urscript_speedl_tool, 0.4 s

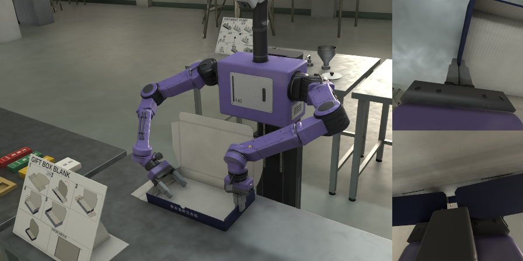R -155 956 1425, 66 58 -48, 59 0 80, 80. L 87 937 1257, 1 100 -2, -82 2 57, 6. Base. Camera 1776, -3 44 90, 100 8 0

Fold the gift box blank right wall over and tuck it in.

speedl(in_tool([0.000, 0.000, 0.000, 0.00, 0.00, 0.00]), a=5) # right
rq_move(38) # right
speedl(in_tool([0.001, -0.002, 0.023, -0.01, 0.00, 0.00]), a=5) # left
rq_move(238) # left
set_base([0.000, 0.000, 0.000])
